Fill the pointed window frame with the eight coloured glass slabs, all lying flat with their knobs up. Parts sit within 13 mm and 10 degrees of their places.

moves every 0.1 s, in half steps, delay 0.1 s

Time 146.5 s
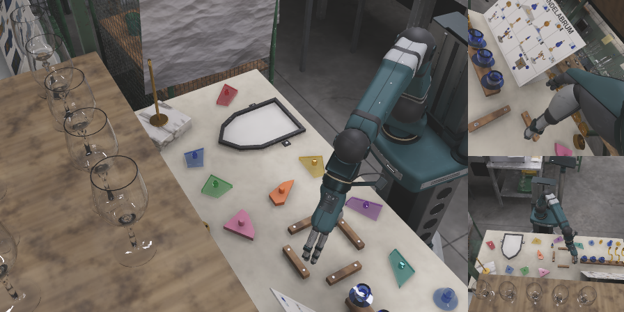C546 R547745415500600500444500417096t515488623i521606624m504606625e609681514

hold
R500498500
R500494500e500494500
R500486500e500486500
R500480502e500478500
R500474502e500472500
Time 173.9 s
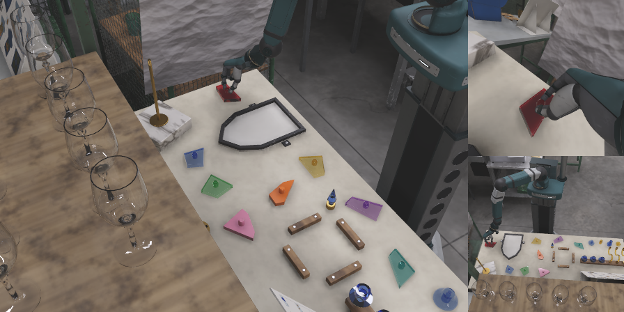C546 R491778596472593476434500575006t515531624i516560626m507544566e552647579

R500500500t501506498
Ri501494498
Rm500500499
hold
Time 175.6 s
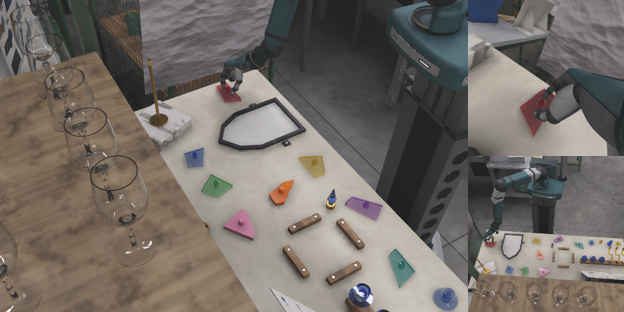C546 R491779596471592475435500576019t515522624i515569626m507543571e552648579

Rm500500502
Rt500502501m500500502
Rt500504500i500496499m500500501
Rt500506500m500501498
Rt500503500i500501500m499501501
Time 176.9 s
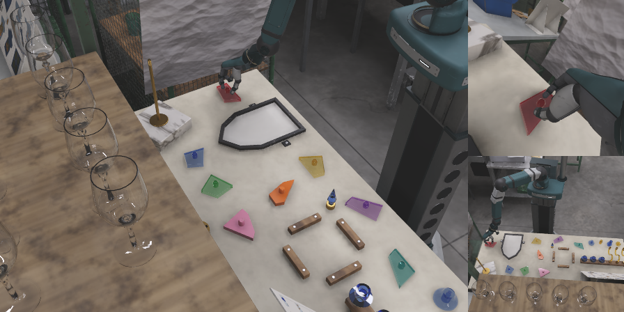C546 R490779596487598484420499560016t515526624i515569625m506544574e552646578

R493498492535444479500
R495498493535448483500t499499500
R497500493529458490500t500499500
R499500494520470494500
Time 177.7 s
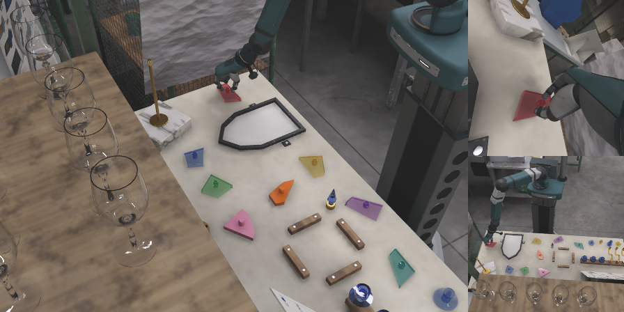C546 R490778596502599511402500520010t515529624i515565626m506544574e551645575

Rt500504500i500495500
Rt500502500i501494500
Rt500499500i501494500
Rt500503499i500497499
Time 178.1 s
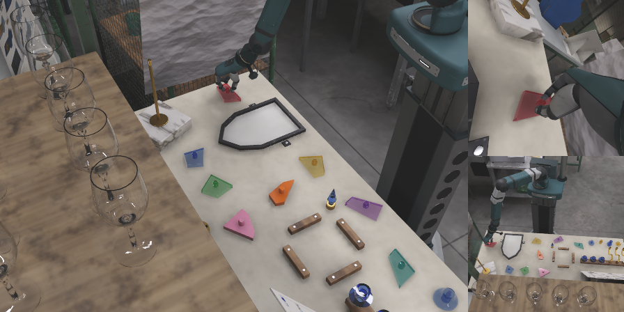C546 R490778596502599511402500520007t515529625i516560626m506544574e551645575

Rt501508498i501494498m500500498
Rt501513496i501491496m500500497
hold
Rt501512497i502490497m500500497
Rm500500497
R500498500m500500497
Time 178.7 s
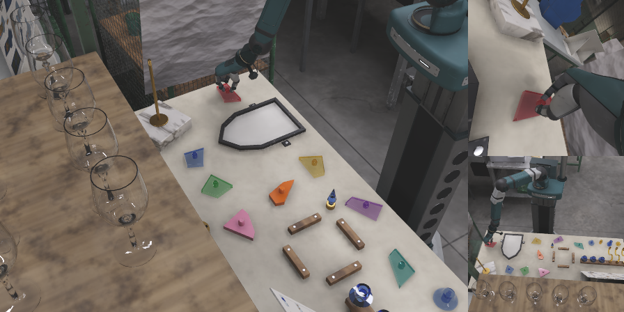C546 R490778595502599511402500520005t516532624i516560626m506544570e551645575

R500498500498502500500m500500497
R500496502496504499500
R500496502493510503500i501489496m500500497
R502496502489518504500
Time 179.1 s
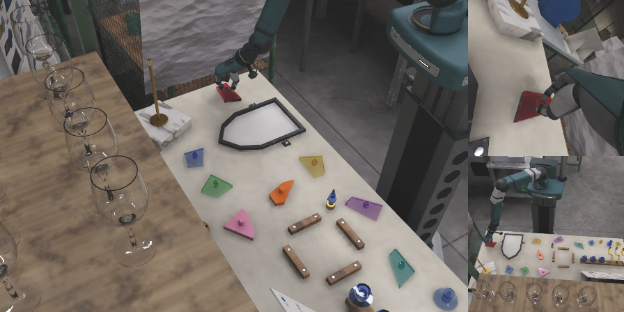C546 R490778596502600508403500524005t515532624i516560626m506545567e551645576

R502498502487520503500m500500497
R500498502489516504500
R500500502493510503500m500500497
hold
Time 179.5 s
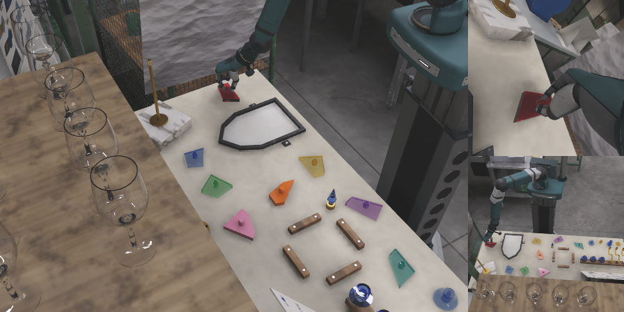C546 R490778596500600500406500535005t515532624i516560625m506545564e552645576

hold
hold
R502498500496506501500
R502498500491512504500
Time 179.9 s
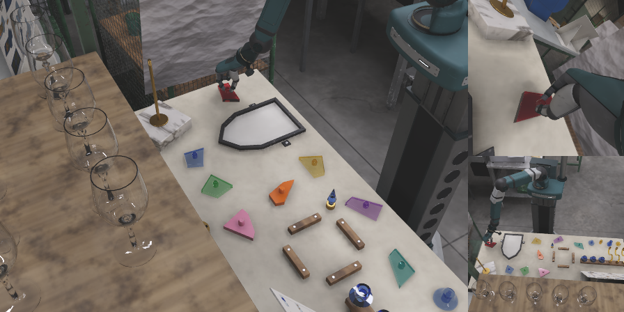C546 R490778596500600499407500537005t515532624i516560625m506545563e552645576

R502498502486522507500
R503500505479532510500
R503500505477536513500
R505500503478536516500
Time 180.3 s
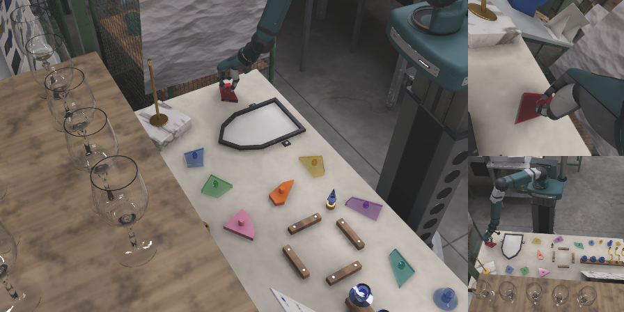C546 R490778596492599487416500555005t515532624i516560625m506545563e552645578

R503500503483526513500
R504500501490516508500
R500496500495508505500
R500488500
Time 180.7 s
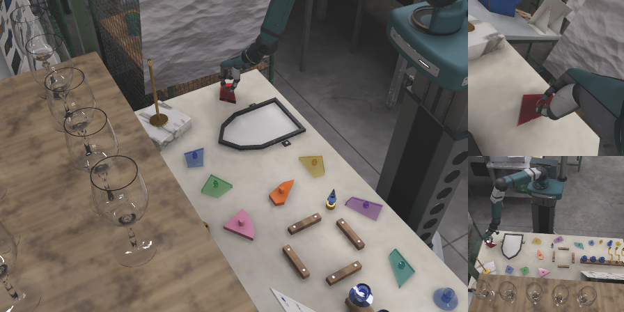C546 R490778596482597481425500566005t514532624i516560625m506545563e552645578

R500478500
R503468497
R518452485503494497500t503511497i501490497
R535436473505488495500
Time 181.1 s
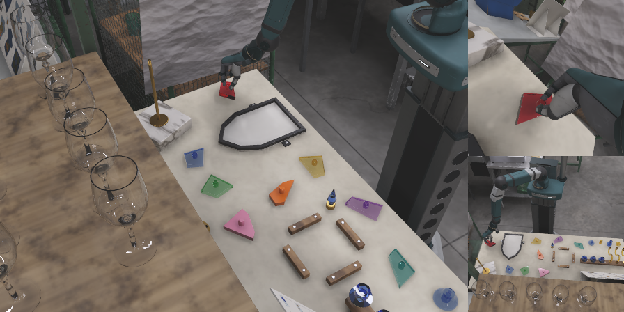C546 R491771595483597481424499565005t515532624i516560625m506545563e553639578

R559442456510482492500
R579462442512476490500
R586480435515472489500
R587492433515468489500
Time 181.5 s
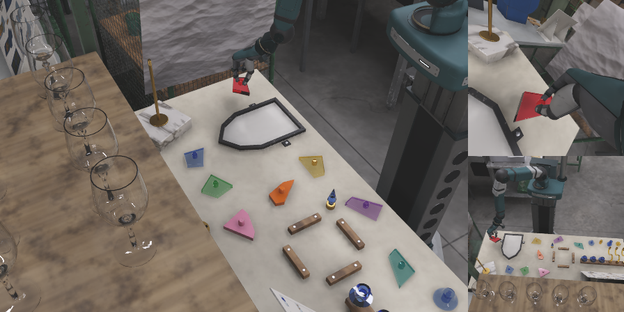C546 R506763585491599487415499552005t516532624i516560626m506545563e556625573

R584502435517468489500
R582512436516466491500
R574522443513472495500
R565530449509478496500
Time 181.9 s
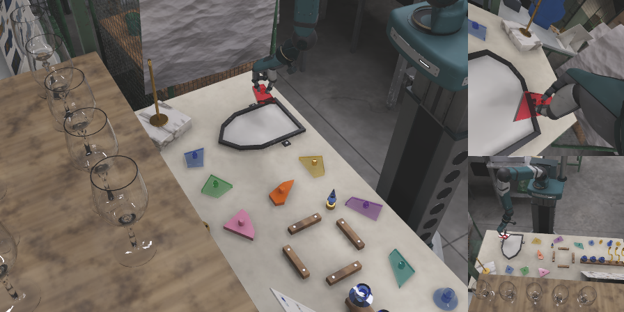C546 R523765573498600497405499532005t516532624i516560626m506545563e555624568

R545530463505486497500
R528524477
R510514490
hold
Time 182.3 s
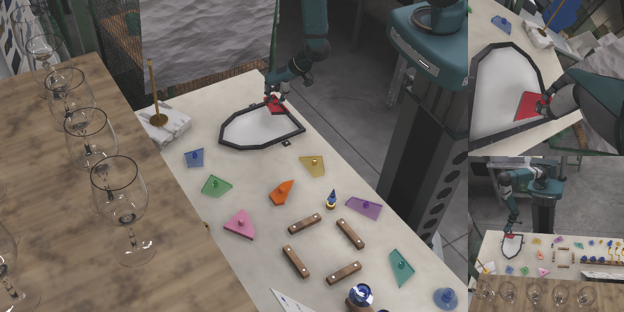C546 R530770568500600499403500526005t516532624i516560626m506545563e552629566

R500500498
hold
hold
hold
hold
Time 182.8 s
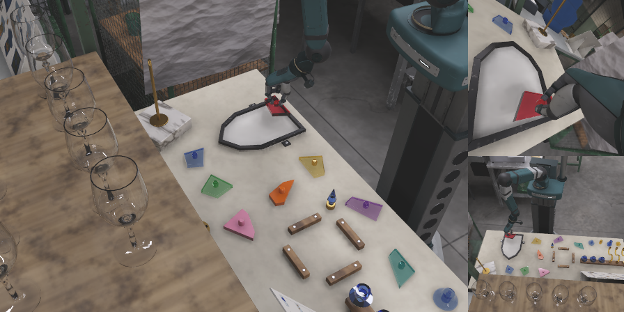C546 R530770568500600499403500526005t516532624i516560626m506545563e552629566

R500498500500500500500
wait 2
R500504500502498500500
R500508502502496498500
R500510502504494499500
R500512502504494499500
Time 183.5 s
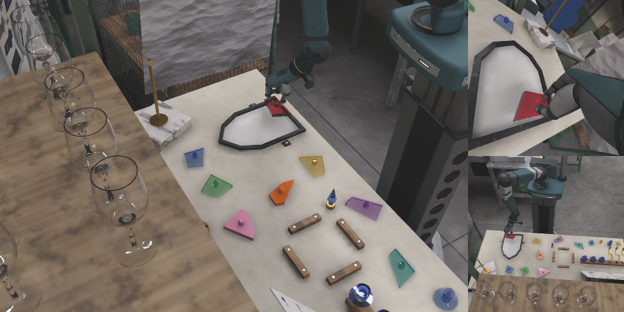C546 R530771568500600501403500524005t516532624i516560626m506545563e552631566

R502514500
R500514500
R500512500t500511497
R500512500
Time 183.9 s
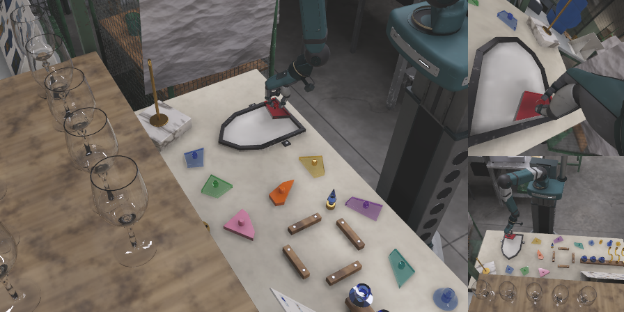C546 R530774568500600502402500522005t516532624i516560626m506545563e551634567

R500512500
R500510500
hold
R502504500
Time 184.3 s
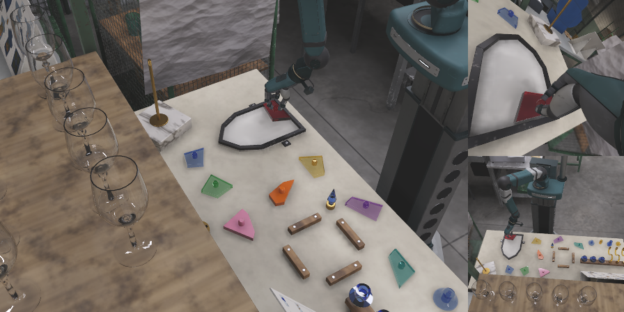C546 R530777568500600502402500522005t515532624i516560626m506545563e550636567

hold
R503500503
R503498505500502500500
R503500505
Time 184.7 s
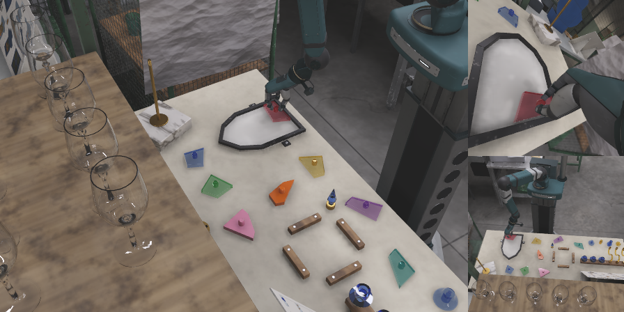C546 R531777569500600502402500522005t515532624i516560626m506545563e550636567

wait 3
Rt501505499i501494499
Rt501500500i500499500
Rt500498500i500502500
Rt500496500i500504500
hold
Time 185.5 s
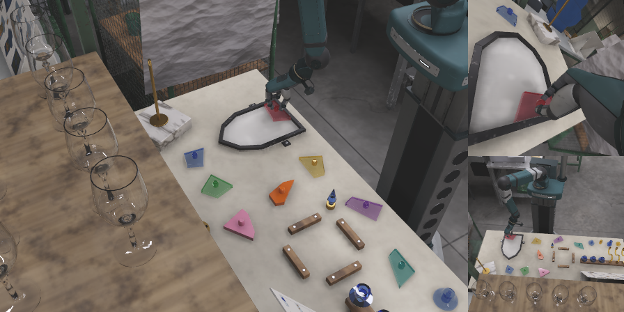C546 R531777569500600502403500523008t515530625i515562626m506545563e550636567

hold
Ri499502500m500500502
hold
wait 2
R500492500t500497500i500504500m500499503
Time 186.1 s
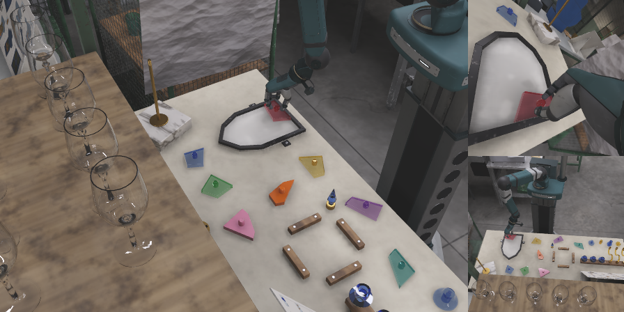C546 R531777569500600502403500523013t515528625i515566626m506544564e550636567

R500478500m500498504
R491464486496500501500i500502499m500498505
R476454462491502502500m500498504
R459456436485502503500m500500502
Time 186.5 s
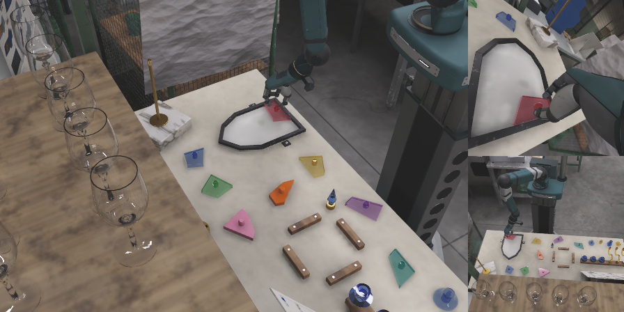C546 R529770566499600499403500523015t515525625i515568625m506542570e552630564

R445468414481502504500m500500502
R438478402478504505500m500500502
R439484398476504505500m500500502
R439488398476506507500m500501502
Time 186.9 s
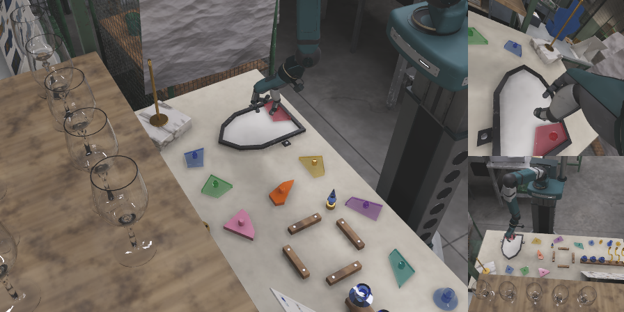C546 R517765547496599485403500526015t515525625i515569625m506542572e551625551

R439492398476508507500
R440496401474508508500
R440500401473510510500m500501501
R442506403471512510500m500501501
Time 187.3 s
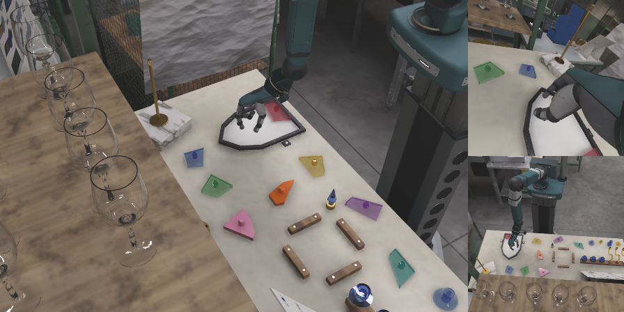C546 R504764526489594468405500532016t515525625i515569625m506543573e551628538

R443510405469512511500m500501501
R443514405468512513500
R443516405466512515500
R445518408468510515500
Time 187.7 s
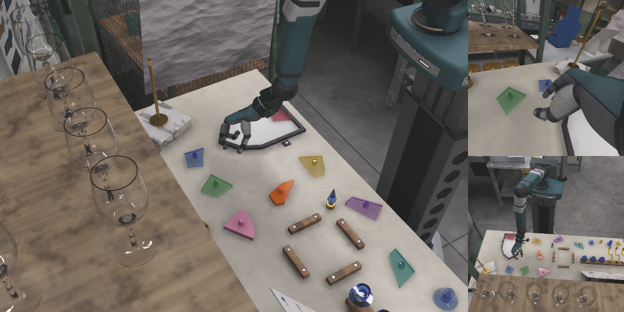C546 R491766506478583449408500540016t515525625i515569625m506543574e549638528

R447520414470506514500
R458520431479502510500
R470516452
R483508476497498503500
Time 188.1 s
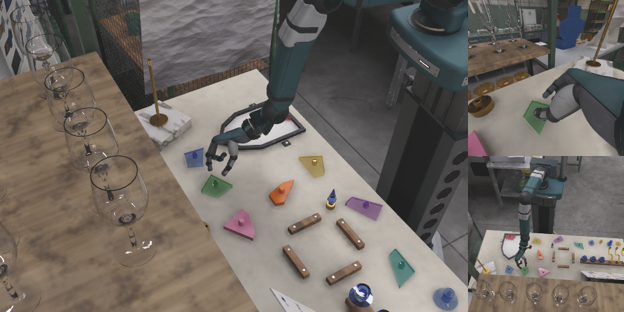C546 R482770491472574438409500542016t515525625i515569625m506543574e549649521

R492504490
R498502498500500500500
R500500500
hold
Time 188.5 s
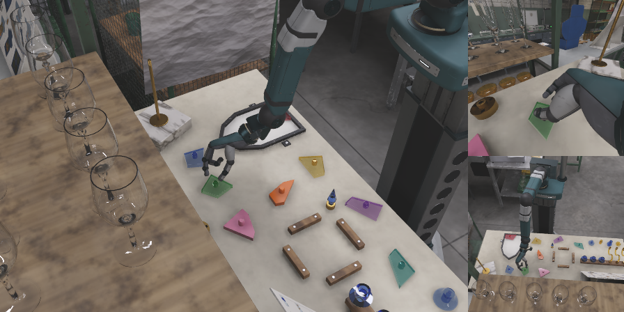C546 R481770489472573438409500541016t515525625i515569625m506543574e549650521

hold
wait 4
R500508500
R502516502
R502530502
